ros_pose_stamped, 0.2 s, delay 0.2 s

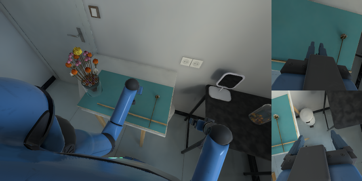R 459 -220 179, 53 -1 -85, 0 -100 0, 94. L 567 207 127, 45 5 -89, 9 -100 -1, 18. Base. Head 22 54. Camera 98 27 833, 54 22 -81, 37 -93 0
right_pose: {position: {x: 0.4590, y: -0.2200, z: 0.1790}, orientation: {x: 0.961, y: -0.002, z: 0.277, w: 0.002}}
right_gripper: {position: 0.0940}
left_pose: {position: {x: 0.5673, y: 0.2072, z: 0.1269}, orientation: {x: -0.971, y: -0.041, z: -0.234, w: 0.014}}
left_gripper: {position: 0.0177}
base: {forward: 0.0000, left: 0.0000, turn_left: 0.000}
head: {pan: 0.383, tilt: 0.943}

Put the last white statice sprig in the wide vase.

right_pose: {position: {x: 0.4591, y: -0.2201, z: 0.1789}, orientation: {x: 0.961, y: -0.002, z: 0.277, w: 0.002}}
left_pose: {position: {x: 0.5846, y: 0.1126, z: 0.0960}, orientation: {x: -0.995, y: -0.036, z: -0.094, w: 0.005}}
base: {forward: -0.0002, left: 0.0000, turn_left: 0.000}
